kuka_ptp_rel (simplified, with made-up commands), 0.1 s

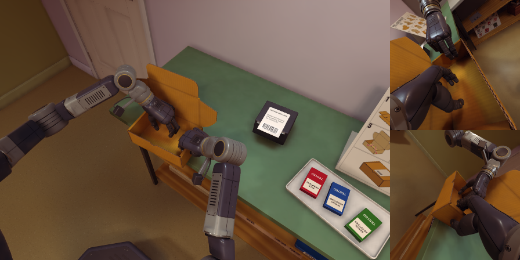R joints 36 63 -57 76 92 -78 -66, 557 -90 860, 21 21 -95, -2 98 21, 3, tips 16 44 121, 24 61 124, 7 63 125, -10 42 55, -22 42 51. L joints 21 72 -58 66 82 -81 -42, 575 46 855, 3 3 -100, -21 98 2, 44, tips 15 -17 125, 24 -76 126, 6 -76 125, -10 -40 66, -21 -39 59. Torso joints 441. Base. Camera 207 -394 1598, 47 38 -80, 59 -81 -3

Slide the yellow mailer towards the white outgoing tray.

R: PTP_REL {A1 -0.08, A2 0.04, A3 -0.05, A4 0.14, A5 -0.09, A6 0.06, A7 0.21}
R: GRIP(0.2)
L: PTP_REL {A1 0.20, A2 -0.07, A3 0.04, A4 0.17, A5 0.05, A6 -0.04, A7 -0.05}
L: GRIP(44.3)
SET_base({forward 7.9, left -26.3, turn_left -0.16})
